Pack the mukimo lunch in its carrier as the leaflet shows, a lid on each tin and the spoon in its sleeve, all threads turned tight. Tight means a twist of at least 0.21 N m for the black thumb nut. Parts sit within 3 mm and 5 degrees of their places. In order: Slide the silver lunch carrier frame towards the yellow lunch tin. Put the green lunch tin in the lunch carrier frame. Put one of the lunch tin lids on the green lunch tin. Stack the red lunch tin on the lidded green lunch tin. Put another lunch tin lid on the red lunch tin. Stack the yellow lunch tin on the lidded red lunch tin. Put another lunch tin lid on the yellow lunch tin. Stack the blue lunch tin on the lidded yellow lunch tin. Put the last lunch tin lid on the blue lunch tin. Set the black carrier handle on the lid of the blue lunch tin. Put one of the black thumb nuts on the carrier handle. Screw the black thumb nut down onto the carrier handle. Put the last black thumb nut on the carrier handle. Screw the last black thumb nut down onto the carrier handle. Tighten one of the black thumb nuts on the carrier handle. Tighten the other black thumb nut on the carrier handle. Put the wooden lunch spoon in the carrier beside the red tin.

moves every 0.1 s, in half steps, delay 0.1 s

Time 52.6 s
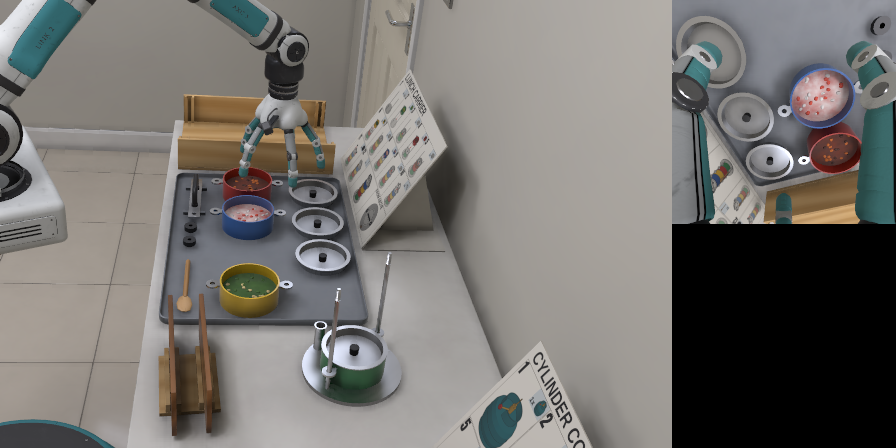C532 R487704626500600500457500590158t500412647i584473647m552571647r448571647l416472647e416588575

R468542576503450499500
R468544576503452499500
R466546575500452500500
R466548575500450500500
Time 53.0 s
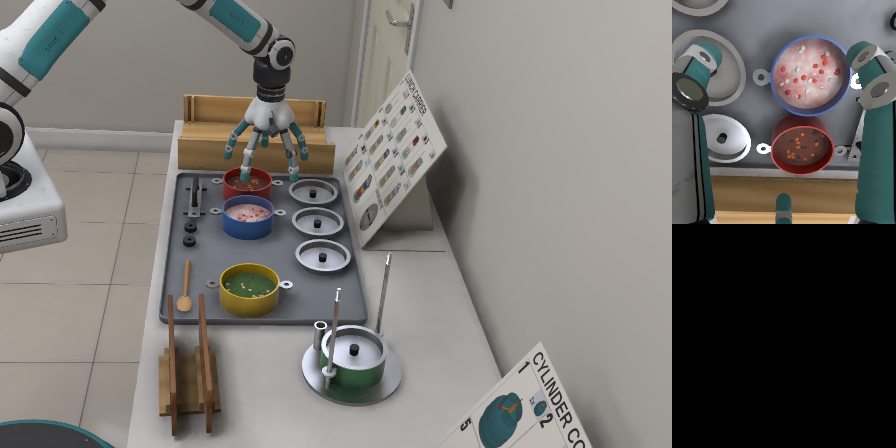C532 R480713643500600500427500568158t500412647i584473647m552571647r448571647l416472647e417595585

R464548574503450499500
R464550570503452499500
R468548560502458501500
R476542546502468501500
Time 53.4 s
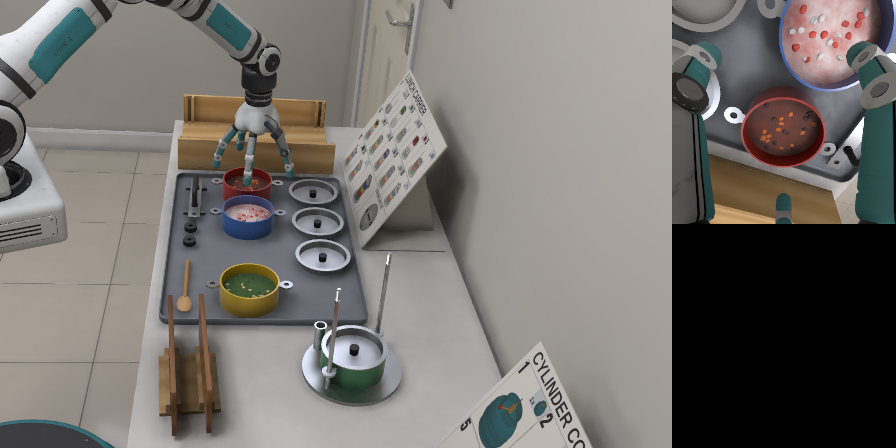C532 R473725659500600499407500537158t500412647i584473647m552571647r448571647l416472647e417604596

R486522524503482499500
R494506506
hold
hold
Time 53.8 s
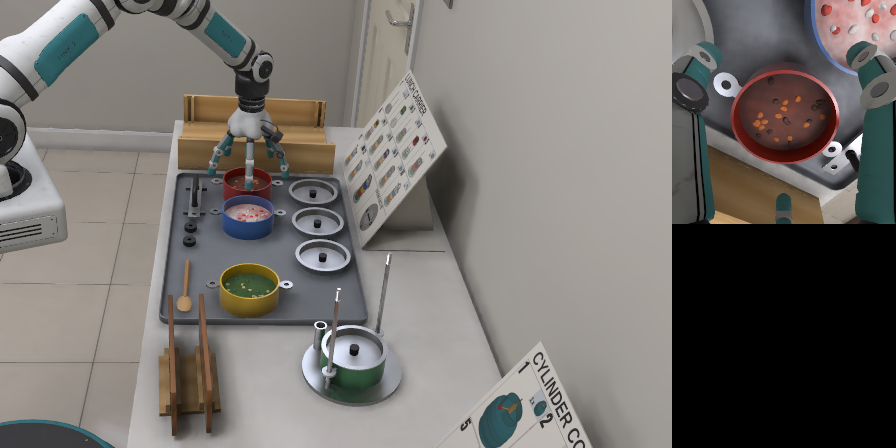C532 R469731666500600500402500522158t500412647i584473647m552571647r448571647l416472647e417609601

hold
hold
R501496494
hold
hold
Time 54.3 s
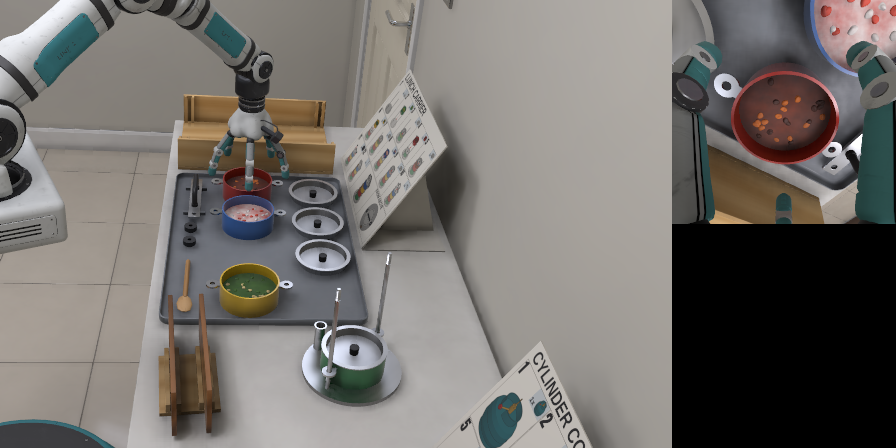C532 R470730666500600500402500522158t500412647i584473647m552571647r448571647l416472647e417609601

hold
Ri502499499l499500499
Rt500499500i509497496r500501500l491497496
Rt500498500i519494491m501501500l486496493
Ri522493488r499501500l481494489
Rm501501500r499501500l481494488
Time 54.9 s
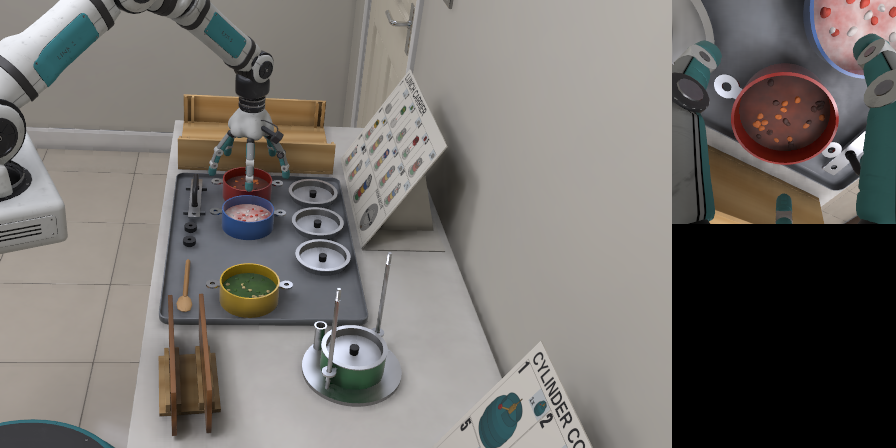C532 R470730665500600500402500522158t500411647i593470643m552572647r448572647l408470644e417609600

Ri511496491l485495489
Ri507498494l491497493
hold
Rl497499497
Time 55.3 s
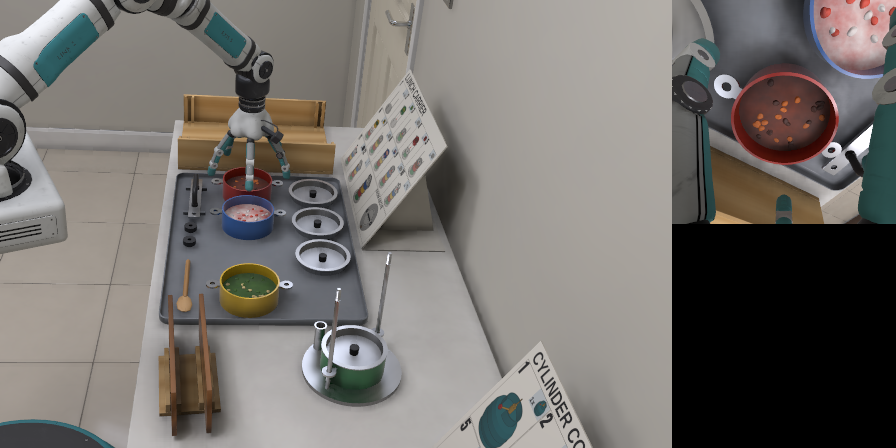C532 R470730665500600500402500522158t500410647i610464631m553573647r447573647l390464632e417609600

R498506499t500503500m498497500r502497500
R497520501500498500500t500507500m496494500r504494500l499500499
R495532501t500509500m494492500r506492500
R497536501t500510500m494492500r506492500
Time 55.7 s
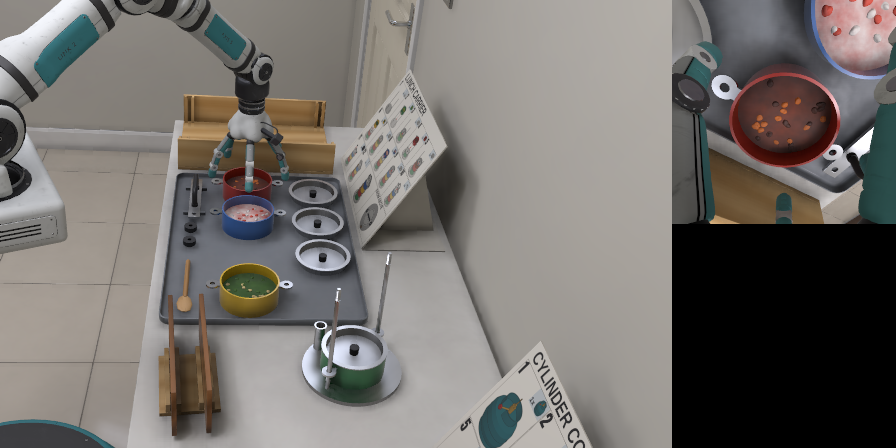C532 R469733666500600500402500522156t500414647i613464629m550569647r449570647l389464630e417610601

R498536499500500500500t500504501i499500501m498497501r502497501l499500499
R499528497t500495499i500500499m501501499r500501499l498499498
R498520496t500497499m499499499r501499499l498499498
Rt500502499i501500499r502498499
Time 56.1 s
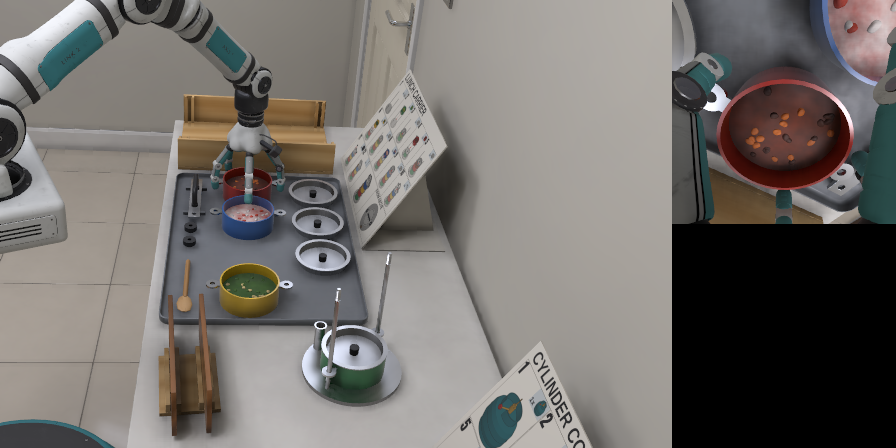C532 R469740666500600500402500521142t500420648i612464630m546564647r453564647l389464631e419615603

Rt500506500i502499498m499500500r500499500
Rt500513502i501499499m494492502r506492502l501500501
Rt500501500i503499497m500499500r500499500l500500499
Rt500512501i504499496m492488502r508489502l496499496
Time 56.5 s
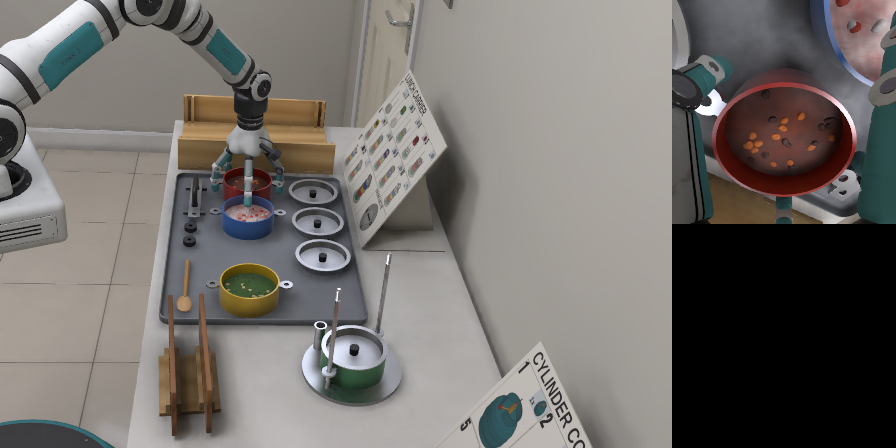C532 R469742666500600500402500521135t500425647i610464632m544561647r456561647l388463630e419615604

Rt500510500i504499496m492489501r508489501l496499496
Rt500511500i504499496m492489501r508489501
Rt500508499m492489500r508489500l496499496
Rt500509499i504499496m492489500r509489500l498499498
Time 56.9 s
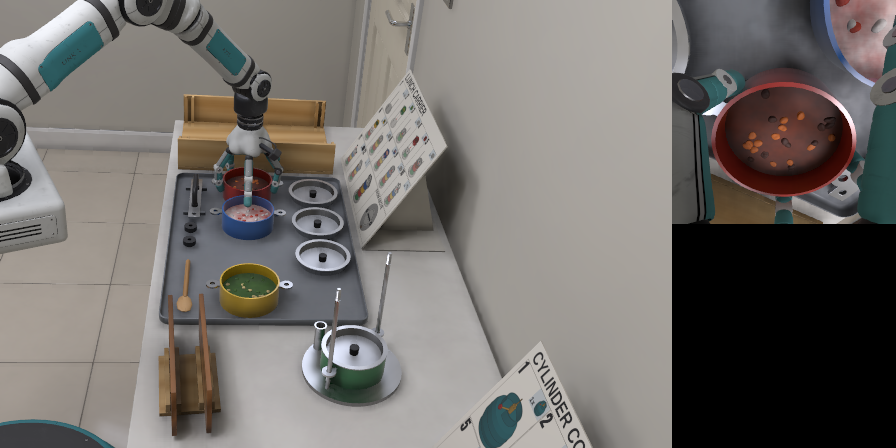C532 R469742666500600500402500521111t500436648i612464630m537551649r463551648l385463627e419615604

Rt500512499i504499496
Rt500517498i504498496m492490499l499500499
Rt500520498i504498496l499500499
Rt500523497i504499496
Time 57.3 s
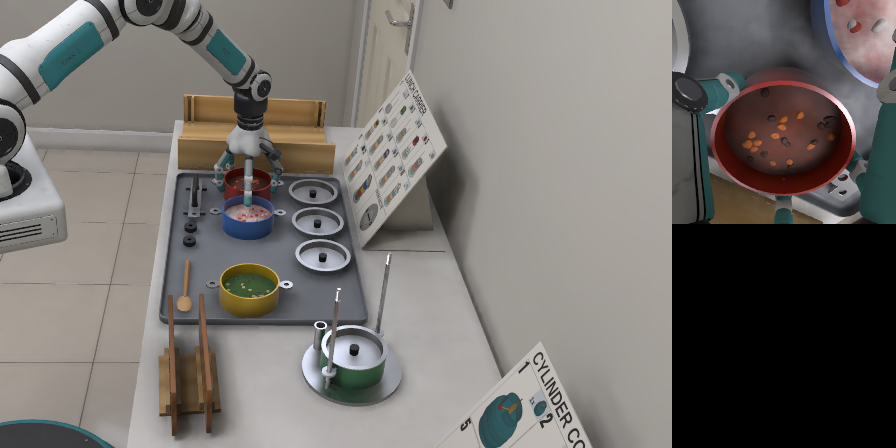C532 R469742666500600500402500521109t500437647i615463627m537550649r463550649l383462625e419615604

Rt500524497
hold
hold
R498480499
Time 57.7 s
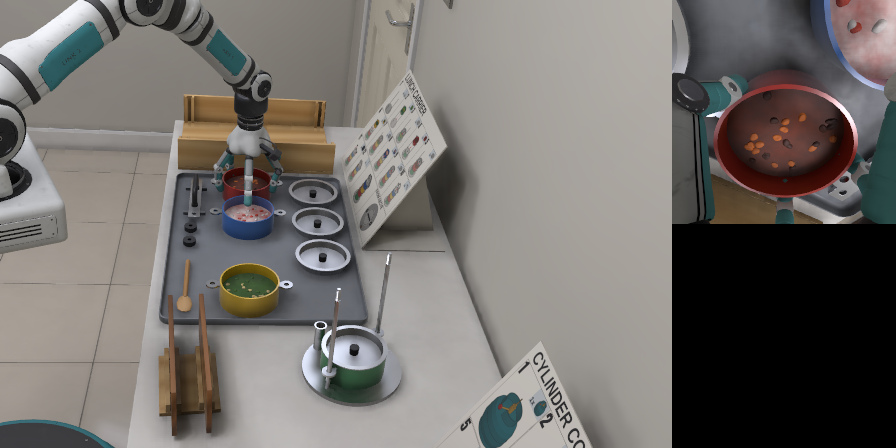C532 R469742666500600500402500521110t500440647i618462624m537553648r463552649l383462624e419615604

R499462497
R500432496
R502412489500504500500
R505406468500516500500
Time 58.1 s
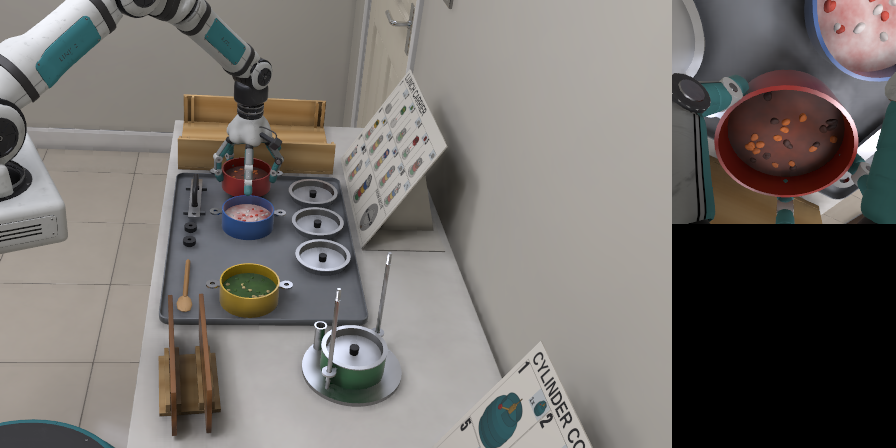C532 R469732666500600500402500522110t500440647i618462623m537553648r463553649l383462624e417611602

R508416442500530500500
R512428428500536500500
R511438425499538502500
R514444425499538502500
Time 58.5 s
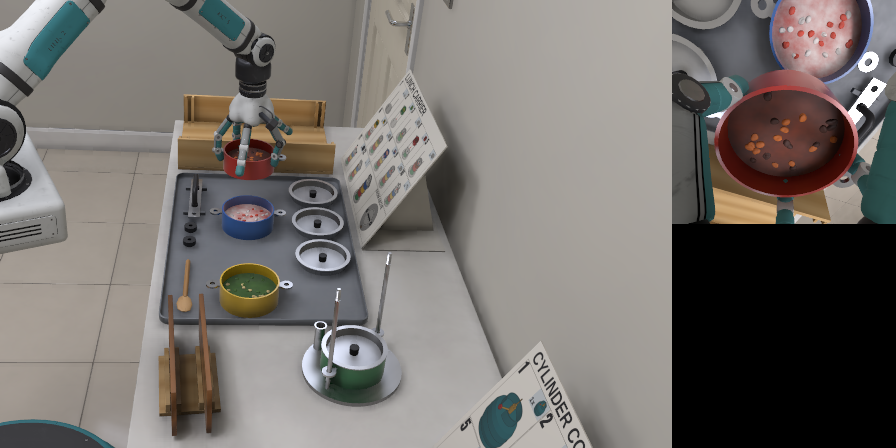C532 R471716654500600500409500542110t500440647i618462623m537553648r463553649l383462624e414597592

R515448426500536500500
R516450424500536500500
R518450420498538499500
R521452420497538501500
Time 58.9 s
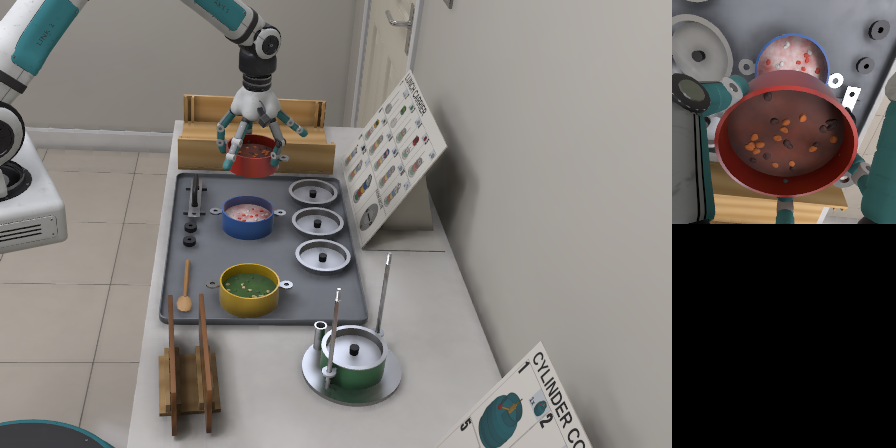C532 R474705638500600501425500566110t500440647i618462623m537553648r463553649l383462624e411588581

R521454420499536502500
R522454418500536500500
R526454416500538500500
R528456415500538500500
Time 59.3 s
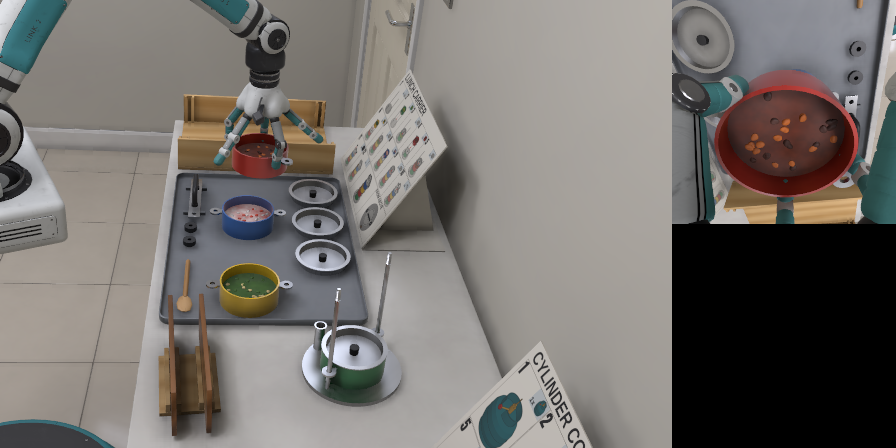C532 R479696621500600500446500584110t500440647i618462623m537553648r464553649l383462624e408581571

R528458415500536500500
R531460414497536501500
R534460413497538501500
R534464413500538500500
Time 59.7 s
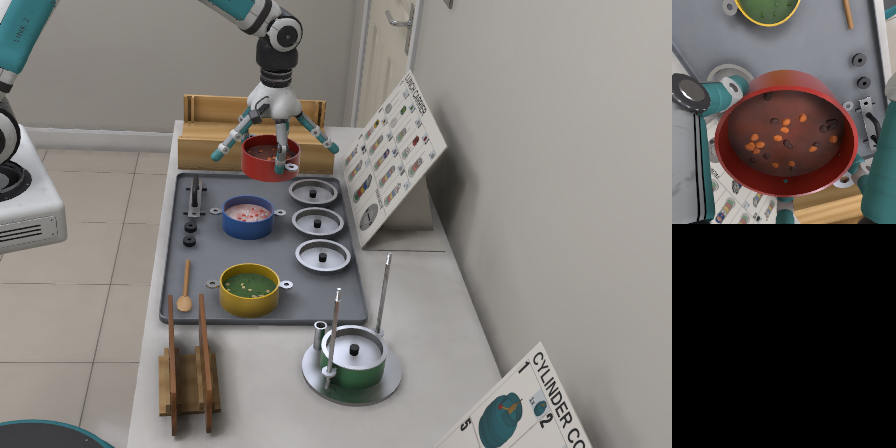C532 R485689605500600500468500595110t500440647i618462623m537553648r463553649l383462624e406578562

R534466413500536500500
R537468413500536500500
R539470412498536499500
R539476412498538499500
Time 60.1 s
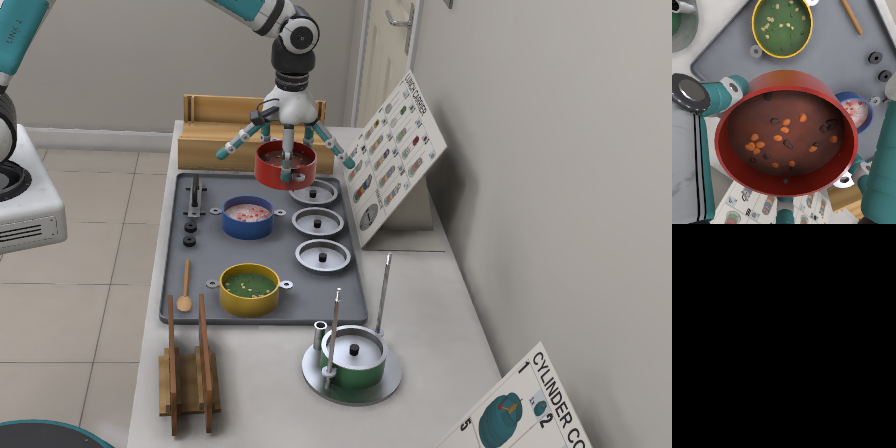C532 R494681584500600501499499600110t500440647i618462623m537553648r463553649l383462624e406576555

R541478413500538500500
R541482413500536500500
R543486414498536499500
R545492415498536499500
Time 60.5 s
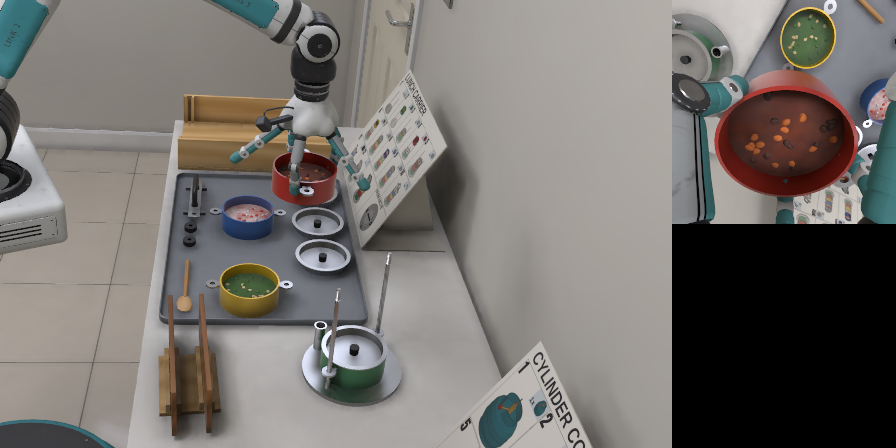C532 R502678568500600501524499597110t500440647i618462623m537553648r463553649l383462624e409577550

R546494416500538500500
R546500416500538500500
R546502416498536499500
R548506417498536499500
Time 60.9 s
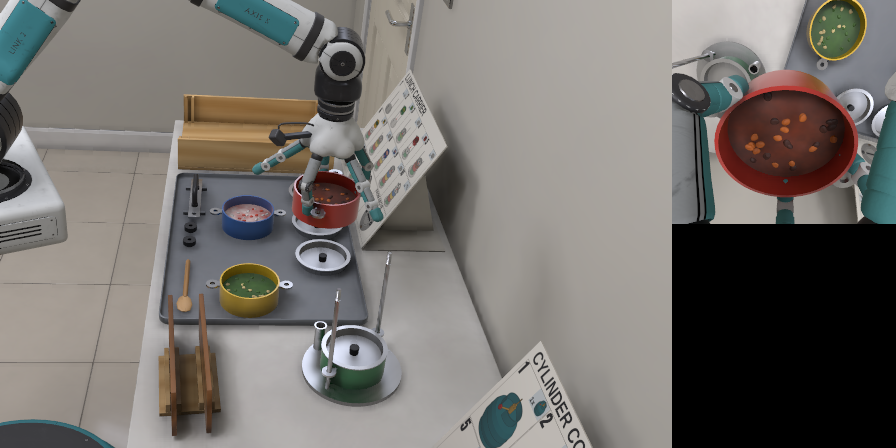C532 R513677547500600500553500585110t500440647i618462623m537553648r464553649l383462624e416581545

R550510418498538499500
R549516420500538500500
R550520422501536498500
R541522433499530497500
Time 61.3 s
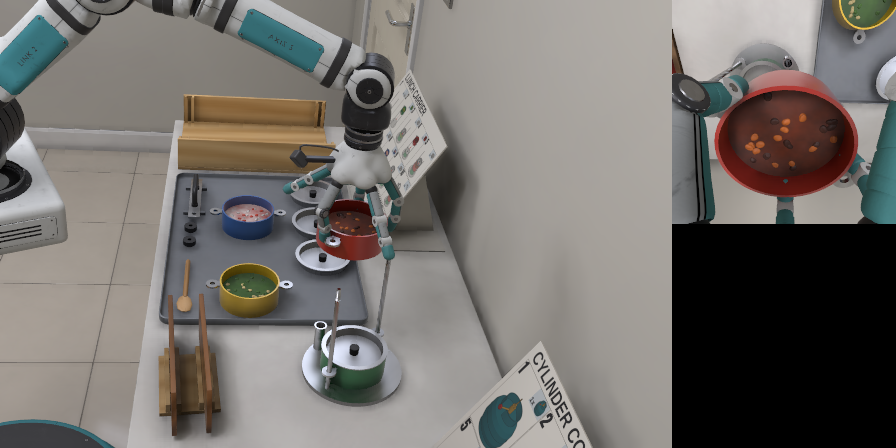C532 R525681530499600500574500567110t500440647i618462623m537553648r464553649l383462624e426588538

R531520451498522499500
R515510474498512499500
hold
R497496501
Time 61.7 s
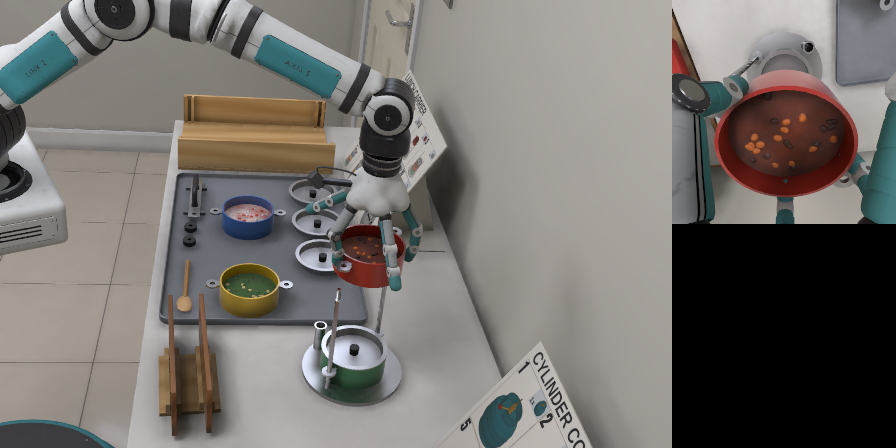C532 R531685521500600500583500556110t500440647i618462623m537553648r463553649l383462624e433595534

hold
R497500501
R496520500499500497500
R494542499
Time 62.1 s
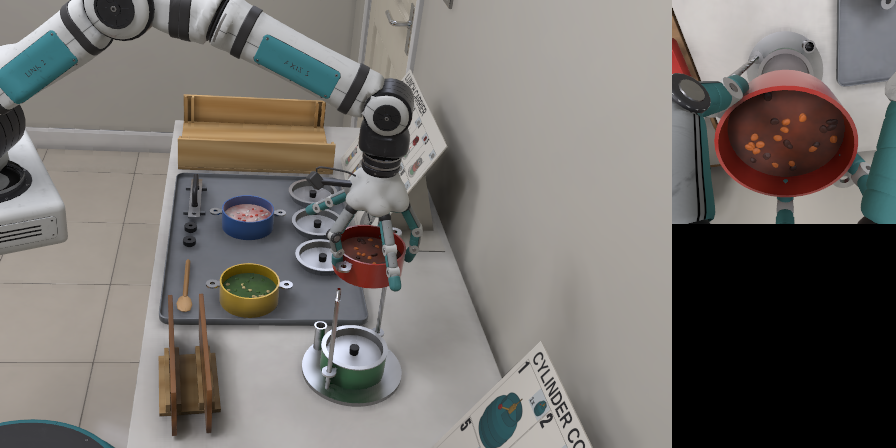C532 R531686521500600500583500556110t500440647i618462623m537553648r463553649l383462624e433595534

R493546500
R496538500
R497524501
R497518501
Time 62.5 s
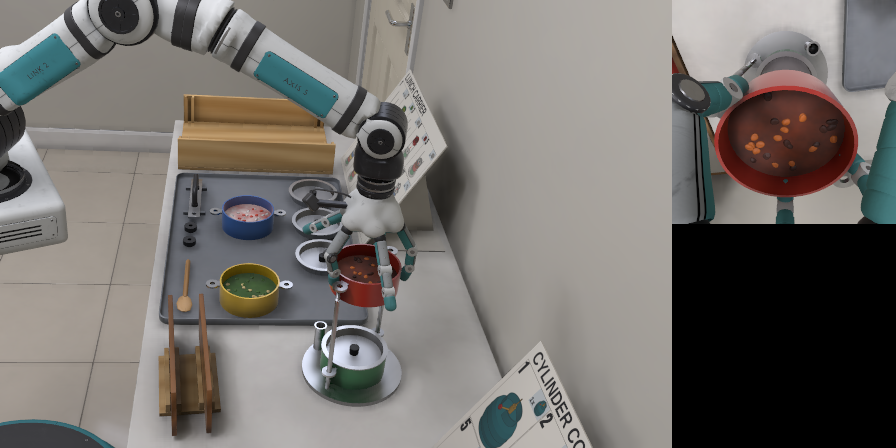C532 R530696521501600500583500556110t500440647i618462623m537553648r463553649l383462624e435597534

R497508501
hold
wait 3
R496496502
hold
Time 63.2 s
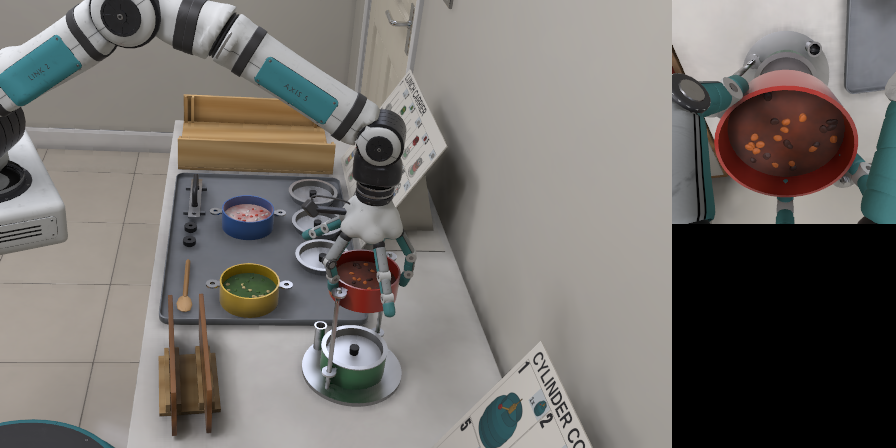C532 R530698521501600500583500556110t500440647i618462623m537553648r463553649l383462624e435598534

R496494502
hold
hold
hold
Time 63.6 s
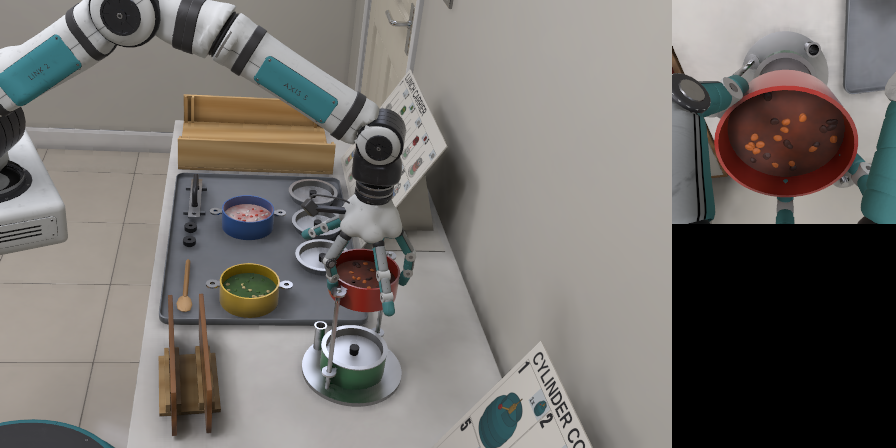C532 R530698521501600499583500556110t500440647i618462623m537553648r463553649l383462624e435597534

R497520501
R497544501
R497562501
R496572500
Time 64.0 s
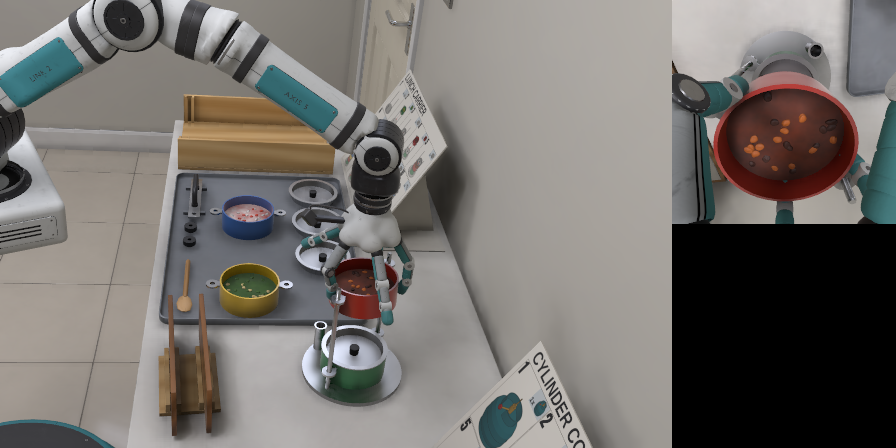C532 R530704521501600500583499556110t500440647i618462623m537554648r463553649l382462624e436599534

R497574501
R497570501
R497564501
R496554500
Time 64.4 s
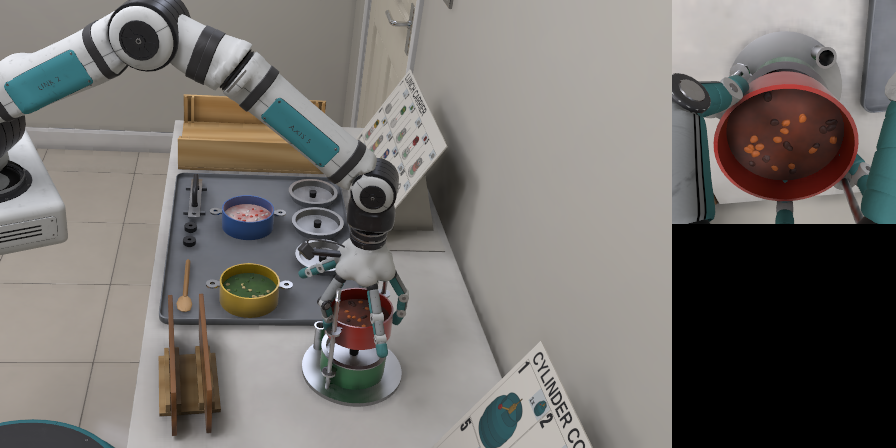C532 R530720521501600500583500556110t500441647i618462623m537554648r463553649l382462624e441605533

R497538501
R497522501
R497508501
hold
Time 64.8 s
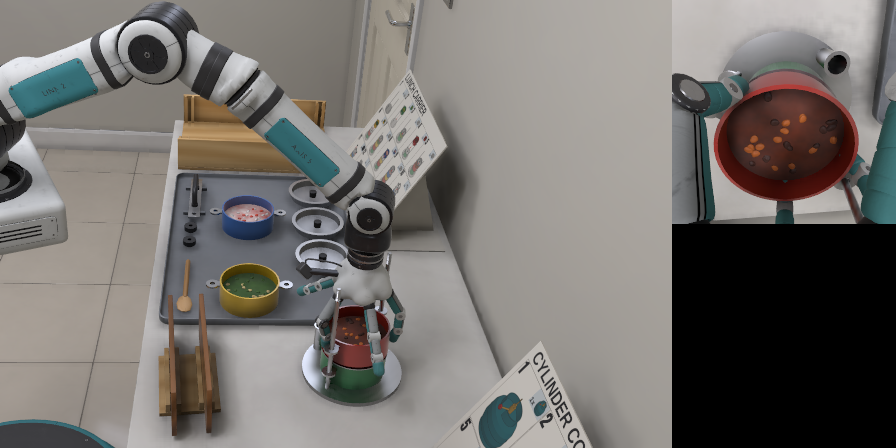C532 R530728521501600500583500556110t500441647i618462623m537554648r463553649l382462624e444610532

hold
R497496501502500504500
R497496501503500506500
R498498499504500505500
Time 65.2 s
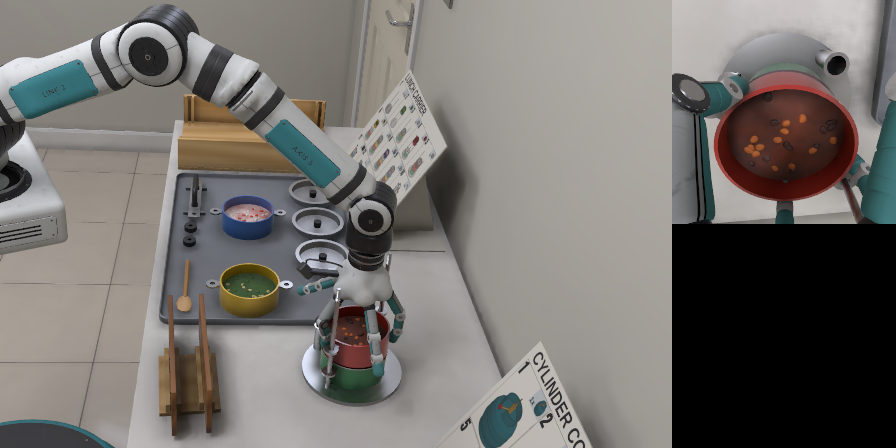C532 R530728521499600501583501556110t500441647i618462623m537554648r463553649l382462624e445611532

R498500499
R497498501500500500500
hold
hold
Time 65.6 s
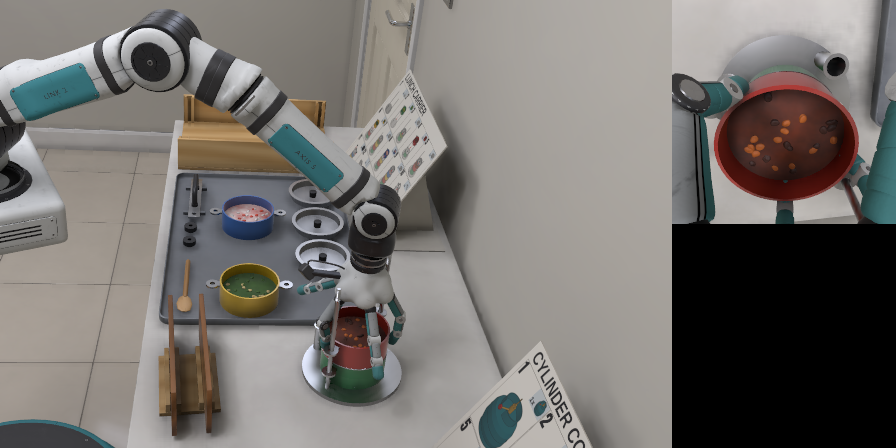C532 R530729521497600502583501556110t500441647i618462623m537554648r463553649l382462624e446612532

hold
R497498501t500501500i497500503m493488500r508488500l501500501
Rt500494502i490503509m499496502r502496502l508502508
Rt500482502i479506517m507507502r493508501l517505515
R496498500t500477501i473509519m512514500r489515499l524508518
Rt500478498i477508514m514518497r486519496l521507514
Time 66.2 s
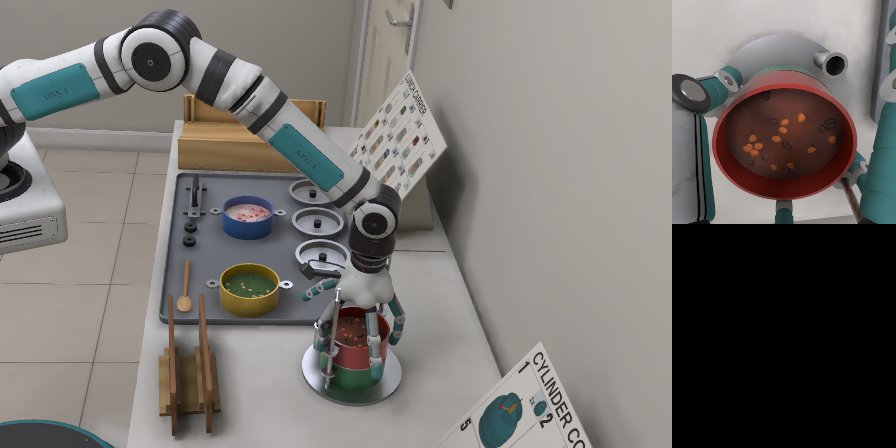C532 R530729521497600502583501556125t500428649i605466636m541557650r459556650l393465635e446612532

Rt500488498m510513497l516505509
Rl510503504
Rt500497499m502503499
Rr499501500
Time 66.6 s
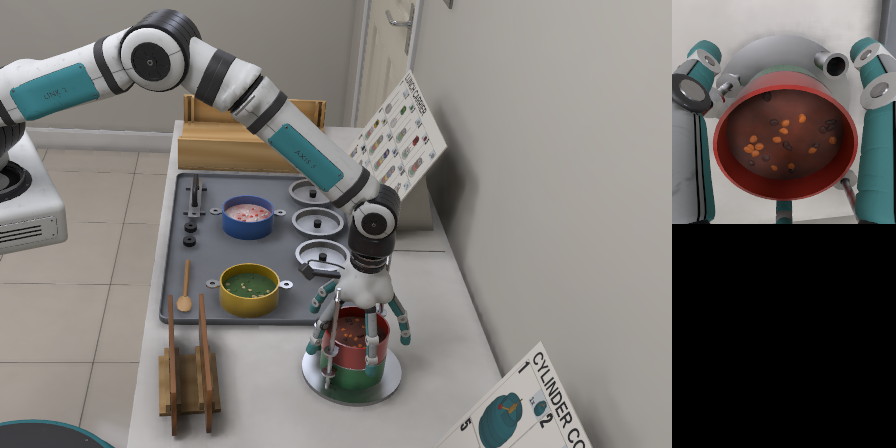C532 R530729521497600502583501556158t500411647i586472646m553572647r448572647l413472646e446612532

R497482501t500506499i496501500m498497499r502497500l503501500
R497456501t500511500i492502500m496494500r504494500l506502500
R498424499t500512500i490503500m494493500r506491500l509503500
R497402501t500509500i490503500m494492500r506491500l510503500
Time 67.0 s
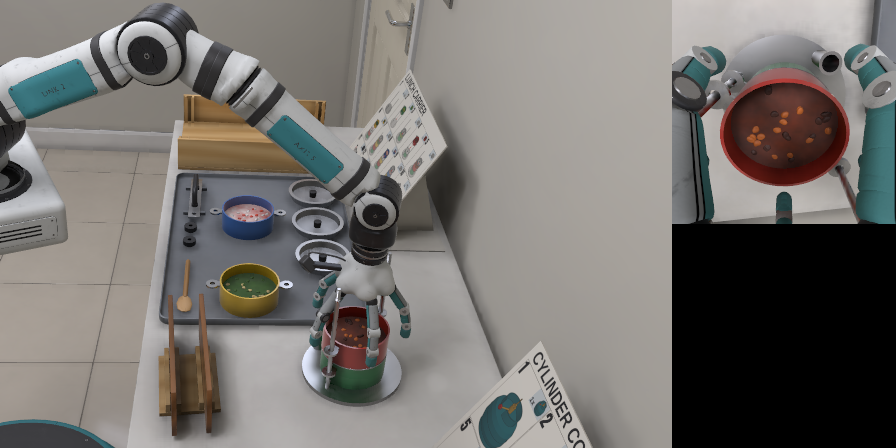C532 R530723521497600502583501556151t500418647i580474647m550568647r451568647l419474647e444610532

R497388501t500506500i490503500m494492500r506491500l510503500
R497384501t500505500i490503500m494492500r506492500l510503500
R499394502t500505500i490503500m494491500r507491500l510504500
R499412506t500505500i490503500m494491500r507491500l511504500
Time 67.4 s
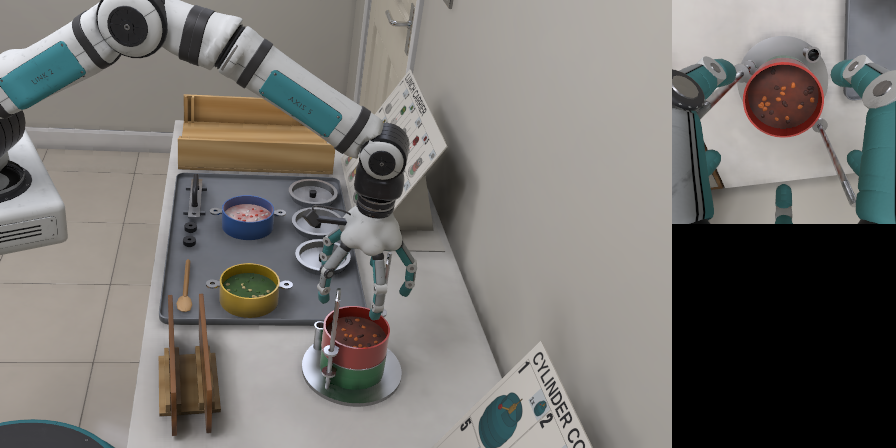C532 R530700521498600502583501556128t500427647i567478647m542558647r458557647l432478647e438601533

R496438530499504502500t500506500i489504500m494491500r507491500l511504500
R496460567500508500500t500507500i489504500m493491500r507491500l511503500
R493482595500510500500t500508500i489504500m493491500r507491500l511503500
R491496608500512500500t500509500i489504500m493491500r507491500l511503500
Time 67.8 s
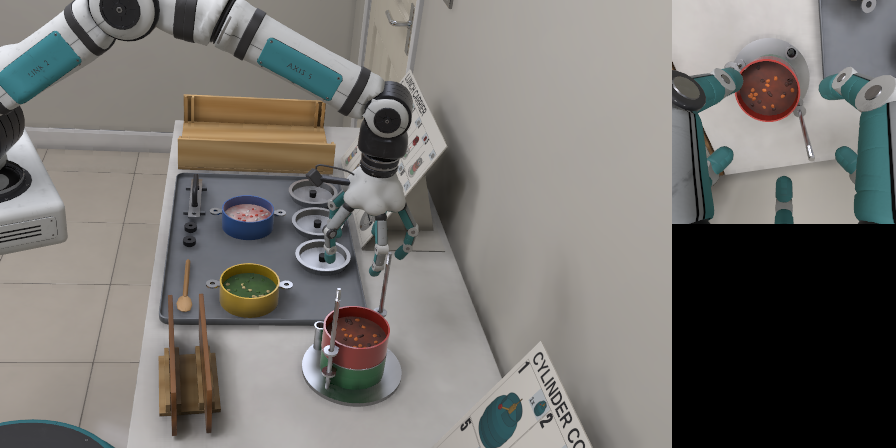C532 R530688531497600502585501553104t500435647i555482647m534547647r467546647l445482647e434596536

R488512609498514499500t500509500i489504500m493491500r507490500l511504500
R486524608498516499500t500508500i489503500m493490500r507490500l511504500
R482536603500516500500t500509500i488503500m493490500r507490500l511504500
R479550596501516498500t500510500i488503500m493490500r507490500l511504500
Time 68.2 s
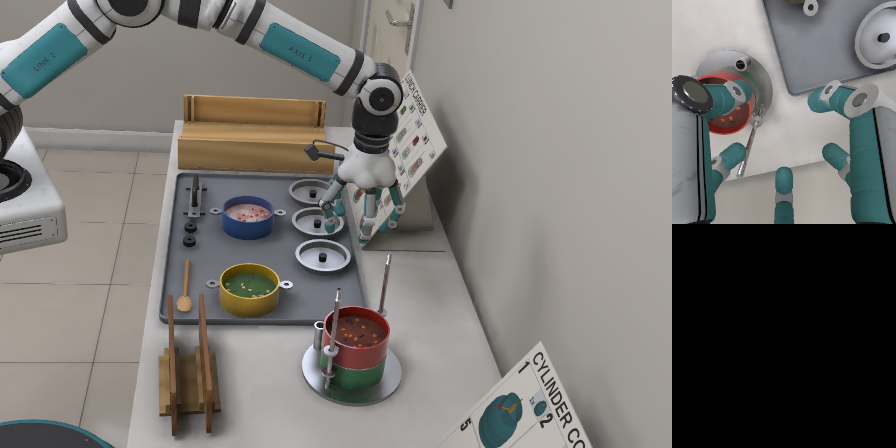C532 R527692554498600501590502543079t500446647i542487647m526536647r475535647l458486647e433594546

R477560591501514498500t500511500i489504500m493490500r506491500l511504500
R477566588501514498500t500511500i495502500m497495500r503495500l505502500
R476568585501514498500t500511500i495502500m497495500r503496500l506502500
R475568583499514497500t500511500
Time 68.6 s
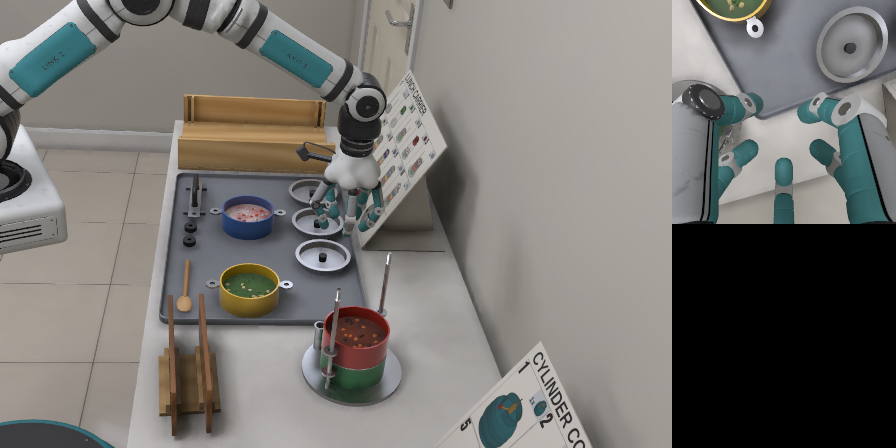C532 R523705574499600501594501533055t500459647i531490647m520527647r481526647l468490647e434597554

R475568583498514499500t500504499i494502498m496495498r504495498l506502498
R474568584500512500500t500513495i481506491m487483491r512484491l520506491
R475572583501512498500t500503500i501500500m500501500r499501500l500499500
R477576577501510498500t500505499i496501499m497497499r502497499l504501499
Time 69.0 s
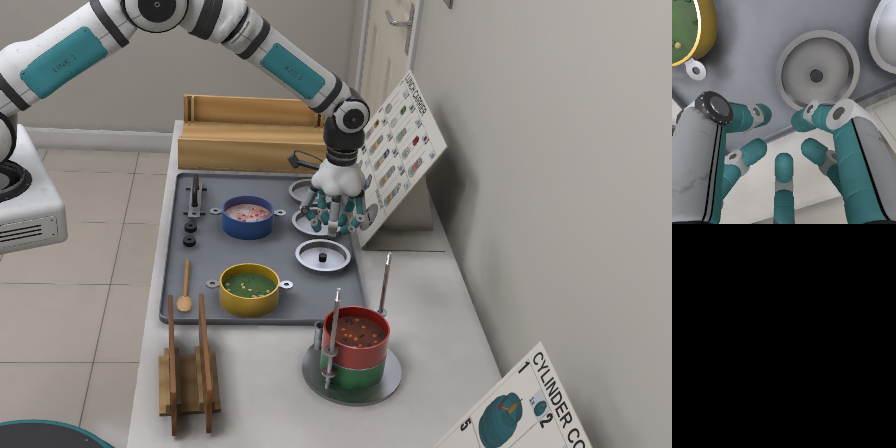C532 R518721592499600500597501523030t500472644i519494642m512516643r488516643l481494643e436602564

R481574561501508498500t500497502i510497504m506508504r494509504l490497504
R490568538501506498500m504505502
R494548518r496505502
R497522505
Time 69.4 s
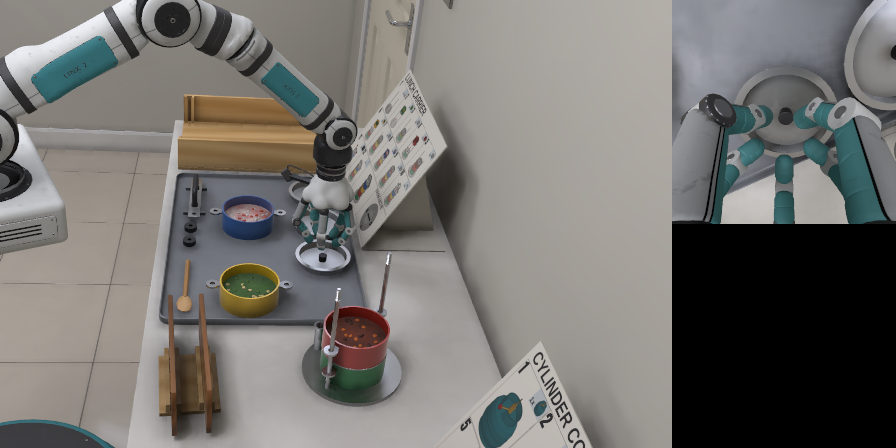C532 R515735603500600499598500518040t500471646i526492646m516522646r484522646l474492646e440611572

hold
hold
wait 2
R500498496
hold
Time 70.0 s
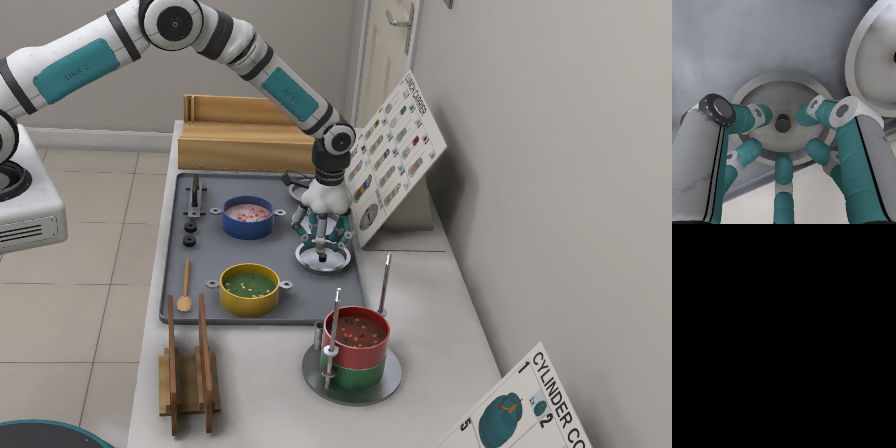C532 R515738604500600500598500518044t500470646i528491646m517524646r482524647l472491646e440613573

hold
hold
R502516497t500503500i498501500m498497500r502497500l503501500
R505534496t500506500i494502500m496495500r504495500l506502500
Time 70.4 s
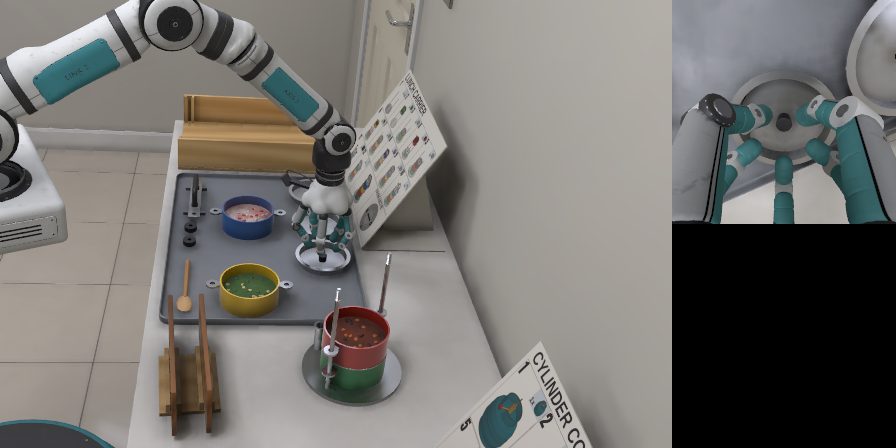C532 R515738604500600500598500518044t500470646i528491646m517524646r482524647l472491646e441613572

R502542497t500509500i491503500m494492500r506492500l509503500
R501534498t500511500i489503500m493491500r507491500l511503500
R498518499t500511500i489503500m493490500r507490500l512504500
Rt500511500i489503500m495493500r505493500l510503500
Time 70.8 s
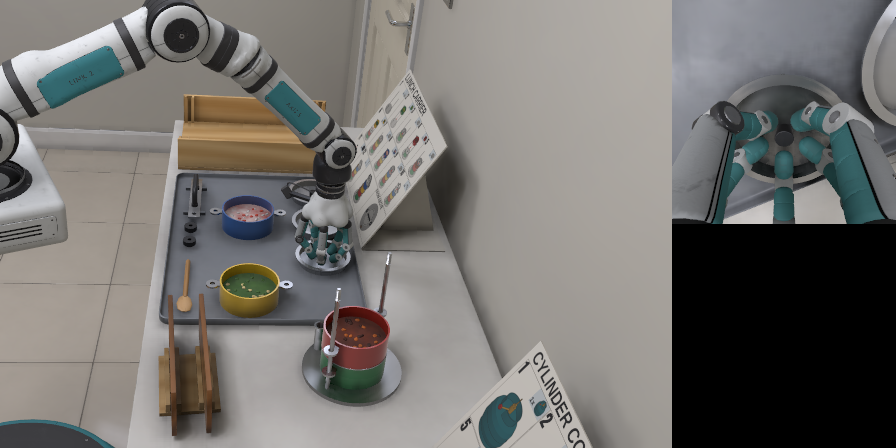C532 R516746604500600500598500518026t500479646i521493647m512517647r488517647l480493647e443618573

Rt500503498i495502497m497495497r503495497l505502497
Rt500506495i491503493m494491493r506492493l509503493
Rt500510492i485505489m490486488r510486488l516504488
Rr509488490l515504490
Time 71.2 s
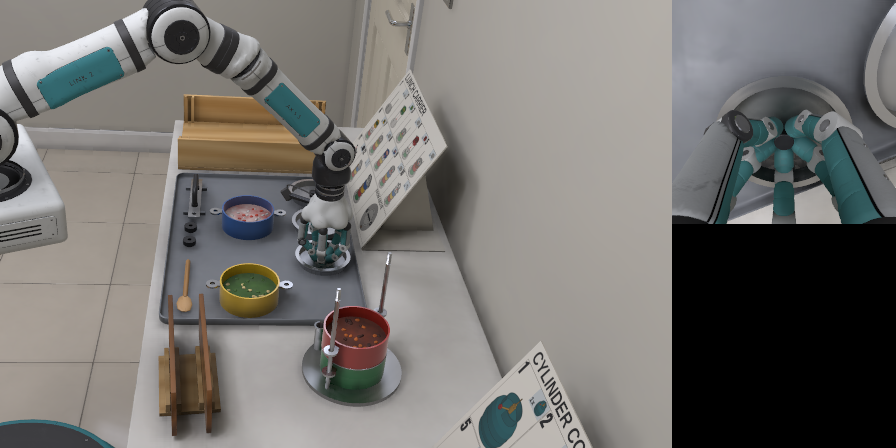C532 R516746604500600500598500518013t500485646i515495646m508512646r492511646l486496646e443618573

Ri486504491m491488491
hold
Rm492488491r508489492
R499496497
R499480497
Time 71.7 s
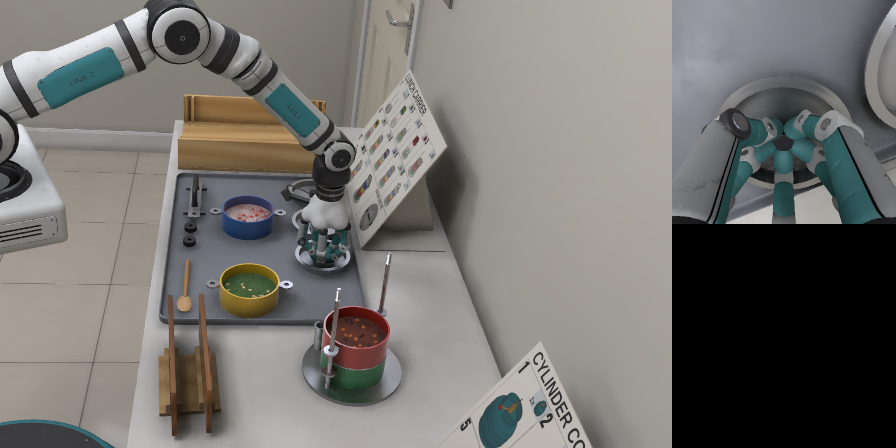C532 R516747604500600500598500518012t500485645i514495645m508511645r492510645l487496645e443618573

R499460497
R499430497
R501408491
R504398472500502500500
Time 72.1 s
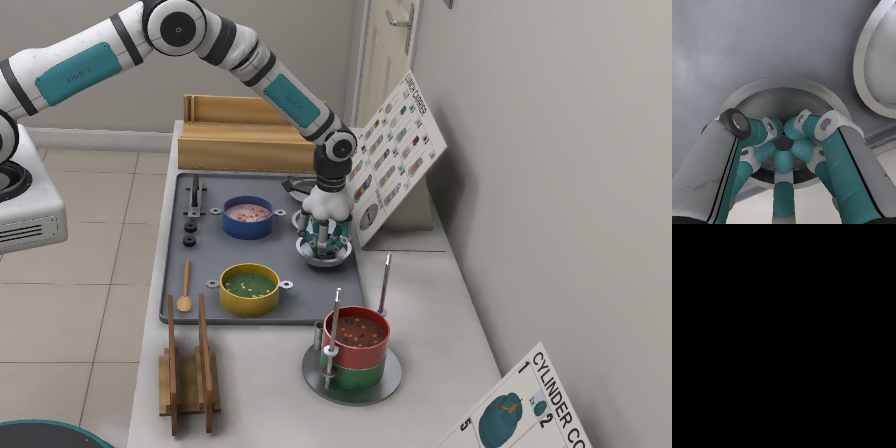C532 R516739603500600500598500518012t500485645i514495645m508511645r492510645l487496645e441613572

R506404453
R512414435499502502500
R514422425499502502500
R514430416500504500500
